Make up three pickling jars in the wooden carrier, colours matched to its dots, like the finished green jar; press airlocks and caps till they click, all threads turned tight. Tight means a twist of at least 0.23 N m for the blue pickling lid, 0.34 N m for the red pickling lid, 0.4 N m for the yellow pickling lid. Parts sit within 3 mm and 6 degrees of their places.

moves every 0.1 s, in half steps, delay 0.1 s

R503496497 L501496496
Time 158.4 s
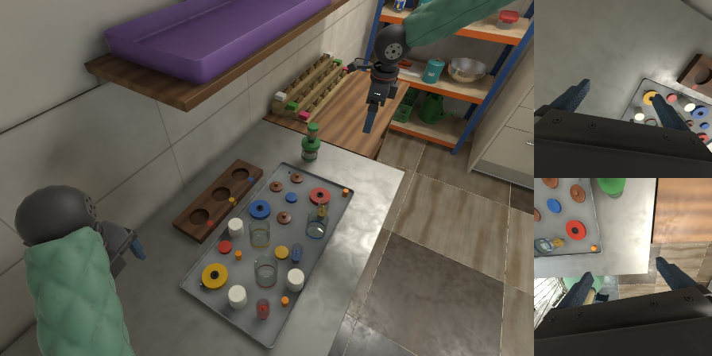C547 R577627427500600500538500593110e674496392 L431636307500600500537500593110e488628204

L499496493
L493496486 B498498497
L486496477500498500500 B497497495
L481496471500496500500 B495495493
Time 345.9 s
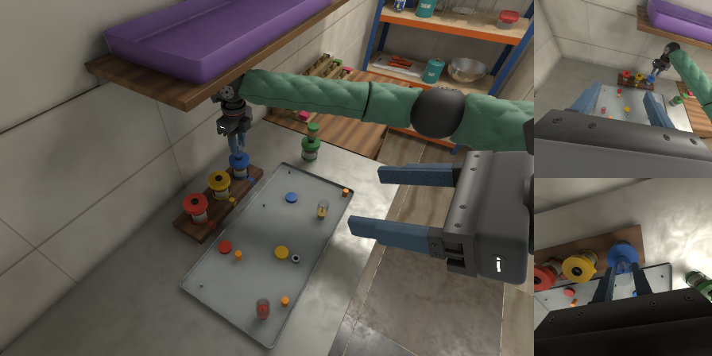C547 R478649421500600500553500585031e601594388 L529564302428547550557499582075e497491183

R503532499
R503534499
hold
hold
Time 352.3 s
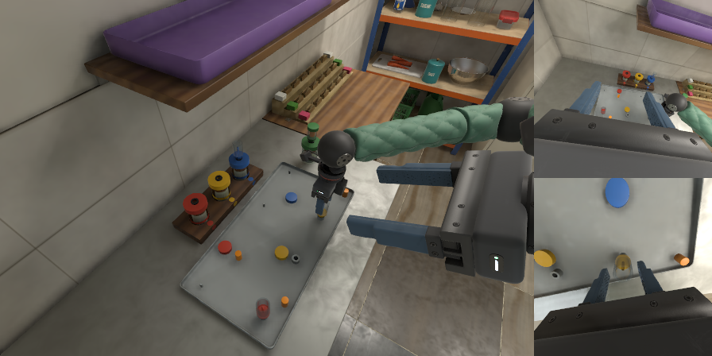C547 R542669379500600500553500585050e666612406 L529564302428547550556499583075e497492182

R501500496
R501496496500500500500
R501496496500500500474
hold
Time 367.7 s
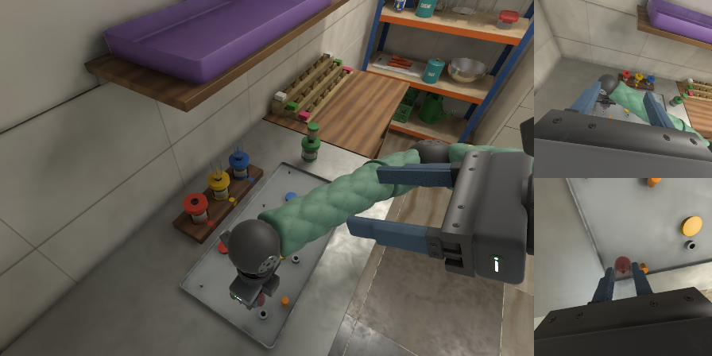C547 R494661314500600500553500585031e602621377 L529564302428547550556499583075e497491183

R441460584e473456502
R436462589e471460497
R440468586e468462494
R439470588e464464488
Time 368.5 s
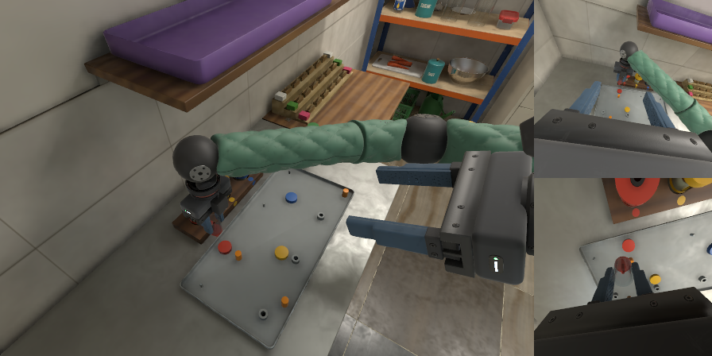C547 R467647351501600500553500585031e591603376 L529564302428547550556499583075e497491183

R437480587e437456453
R446486575
R457490565
R473500541
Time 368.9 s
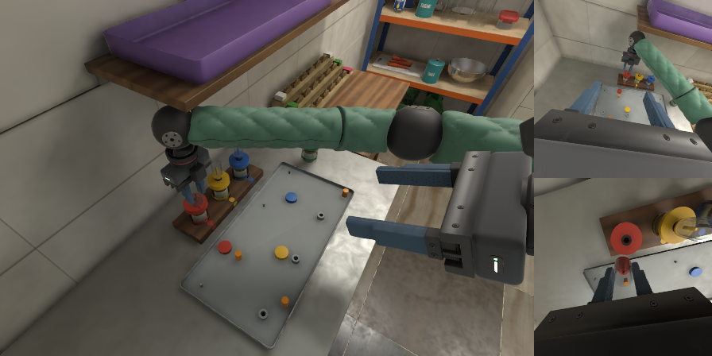C547 R454643370501600499553500585031e581594370 L529564302428547550556499583075e497491183

R489506517
R499506504
hold
hold
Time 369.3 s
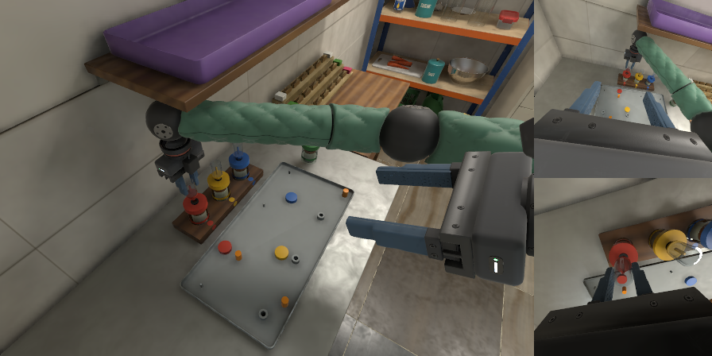C547 R449644376500600500553500585031e577592366 L529564302428547550556499583075e497491183

hold
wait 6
R504500500
R506504500
R506508500
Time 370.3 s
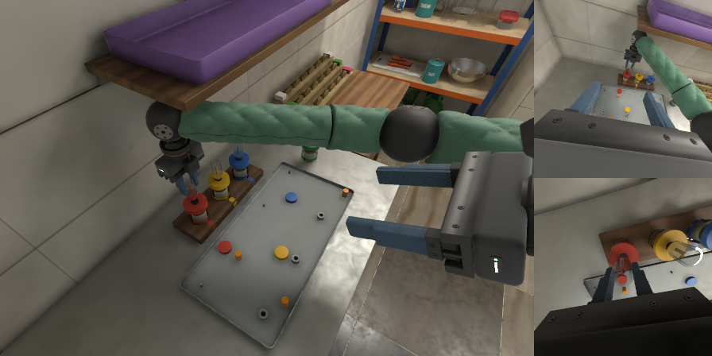C547 R449645376500600500553500585031e577592367 L529564302428547550556499583075e497491183

R505512498
R503514497
R503512499
hold
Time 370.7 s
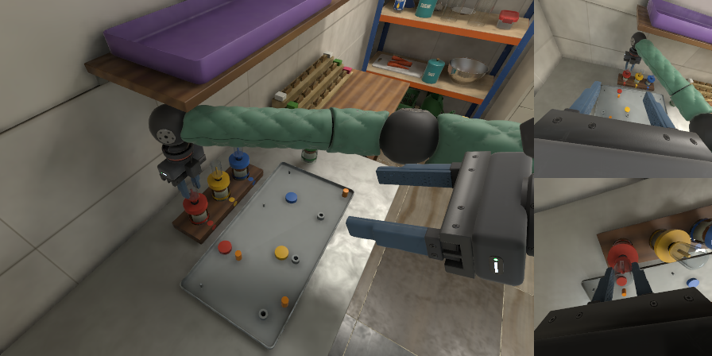C547 R450648376500600500553500585031e577594366 L529564302428547550556499583075e497491183

hold
R503504497
R503510497
R503518499
R503524499
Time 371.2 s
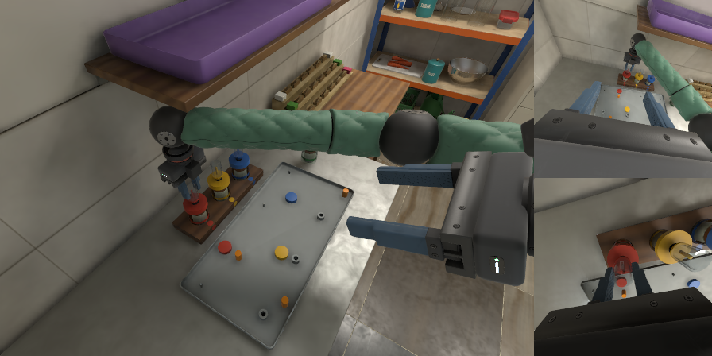C547 R450649376500600501553500585031e577594366 L529564301428547550557499583075e497491183

R504530500
R504534500
R503534499
hold
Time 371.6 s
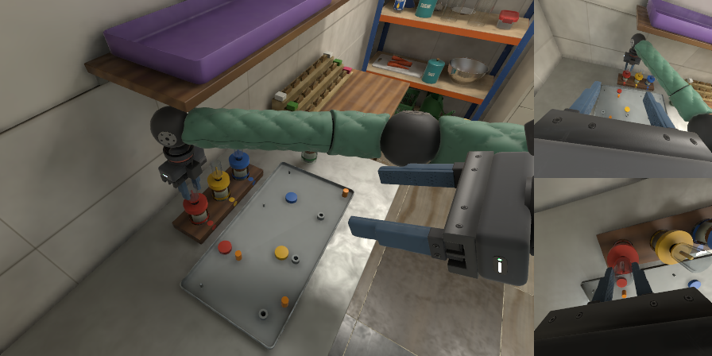C547 R450649376500600500553500585031e577594365 L529564301428547550557499582075e497491183

R505532498
hold
R505528498
R505518498
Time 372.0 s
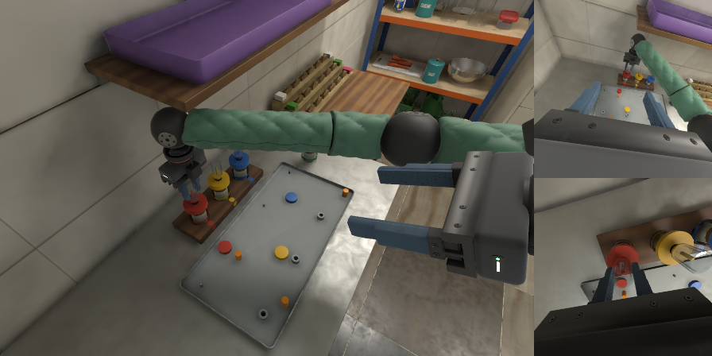C547 R450650376499600500553500585031e576595365 L529564302428547550556499583075e496492183

R505508498
R505498498
R503488497
R504486495
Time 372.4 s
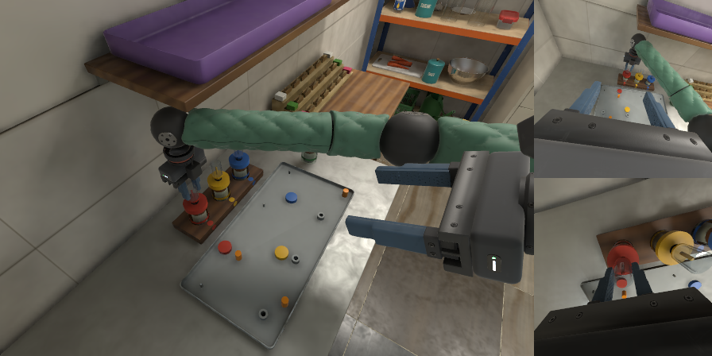C547 R450650376500600500553500585031e577595365 L529564302428547550556499583075e497492183

R504486495500500500500
hold
hold
hold
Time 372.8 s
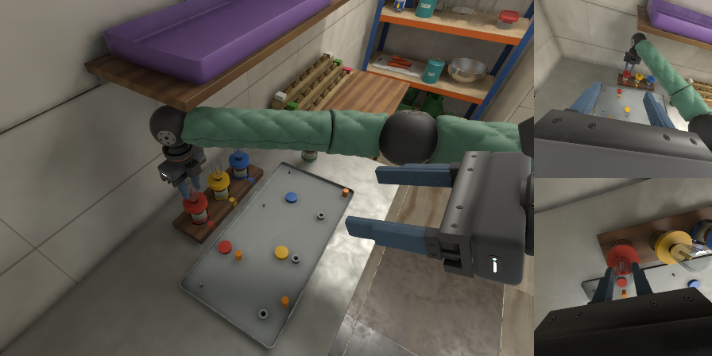C547 R450648376500600500553500585031e578595366 L529564302428547550556499583075e497491183

hold
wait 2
R503496499
R503498499
R503500499
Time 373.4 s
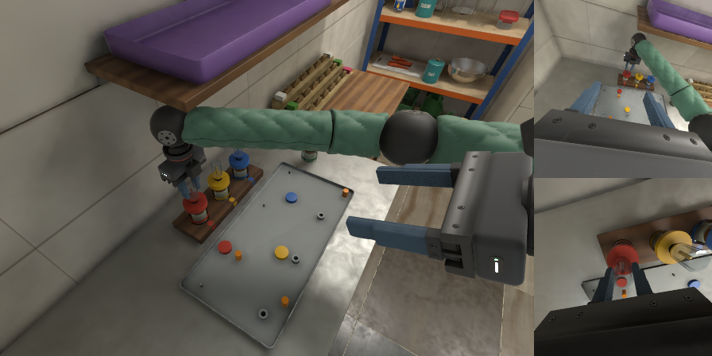C547 R450648376500600500553500585031e578594366 L529564301428547550556499583075e497491183

R503502497
R503502497500500500513
hold
hold
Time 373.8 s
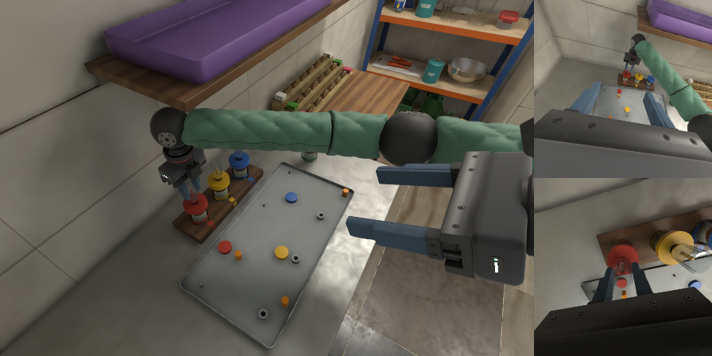C547 R450650376500600500553500585031e577595366 L529564301428547550556499583075e497491183

hold
hold
hold
hold
hold
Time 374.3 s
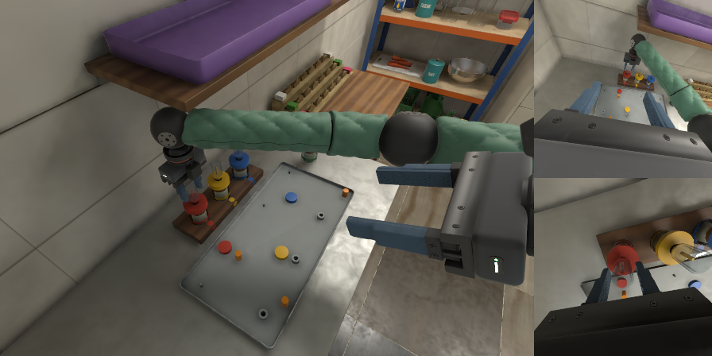C547 R450650376500600500553500585044e577595366 L529564302428547550556499583075e497491183

R503496497
R514496493e491498490
R526496484e505504504
R545496473e524518520
R559496459e538528528
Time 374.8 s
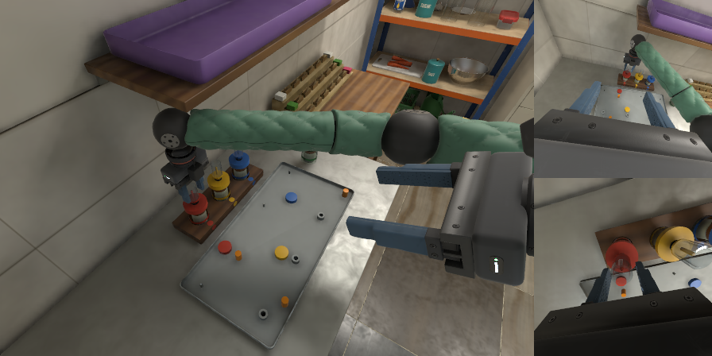C547 R452650375500600500553500585044e580595369 L529564302428547550557499582075e497491183

R557502460504500506500
R543510461507500514497
R536520463513500522500
R537526461517500528500
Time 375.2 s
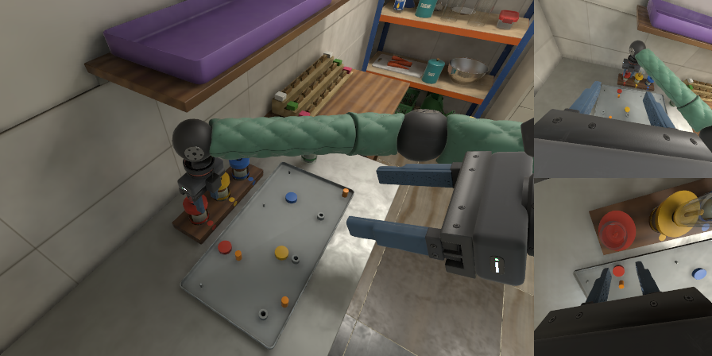C547 R463651366495600503553500585044e592602378 L529564301428547550556499583075e497491183

R539530457520500532500
R538532455520500532497
R538530455520500532500e550538516
R537530457520500532500
